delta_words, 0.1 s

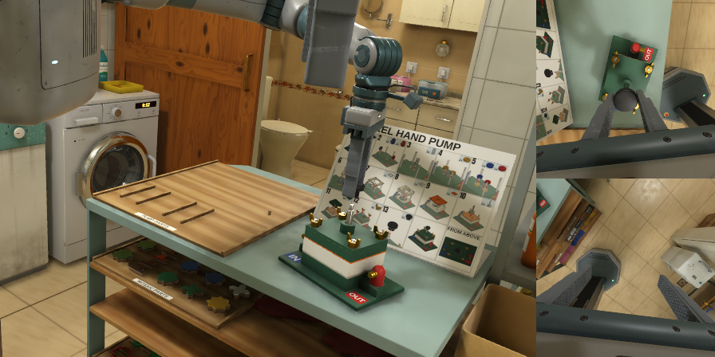R 44 34 395, 0 100 0, -5 0 -100, 128. L 209 330 970, -1 100 0, -44 0 -90, 42. Camera 530, 4 32 95, 99 -11 0

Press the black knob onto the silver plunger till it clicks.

R right 0 tipaway 0 L right 4 down 13 near 4 tipaway 0 close 2
